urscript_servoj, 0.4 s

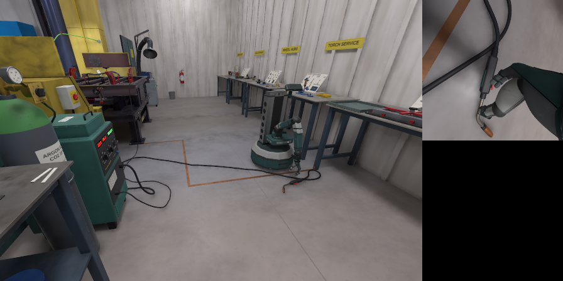R joints 0 48 117 6 -70, 484 -28 138, -6 -57 -82, 37 75 -55, 62, tips 15 8 124, 21 85 126, 4 85 125. Torso joints 21. Base. Camera 1886 -1323 1296, -89 21 -41, 24 97 0
servoj([0.0029, 0.8325, 2.0348, 0.0990, -1.2268])
rq_move(90)
set_thumb([0.015, 0.008, 0.124])
set_index([0.021, 0.085, 0.126])
set_middle([0.004, 0.085, 0.125])
set_torso([0.021])
set_base([0.000, 0.000, 0.0000])

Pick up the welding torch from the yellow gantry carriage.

servoj([-0.0442, 0.8466, 1.9795, 0.2314, -1.4614])
set_base([0.000, 0.000, -0.0001])
